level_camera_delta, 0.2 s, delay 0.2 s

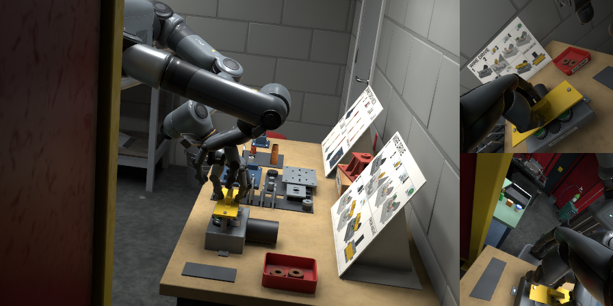R 15 477 1288, 0 100 1, -96 -1 29, 43, tips 16 17 124, 26 77 124, 6 77 124, -13 40 67. L 54 568 1434, 6 100 -1, -99 6 15, 26, tips 16 -25 123, 25 -68 125, 6 -68 125, -13 -41 65. Base. Camera 1534, 3 30 95, 100 -10 0

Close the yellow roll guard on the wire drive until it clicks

R500501499500500500514t500492500i501507500m500506500r500500500 L501496500500500500498t500499501i500501500m500500500r500500501 B500500500
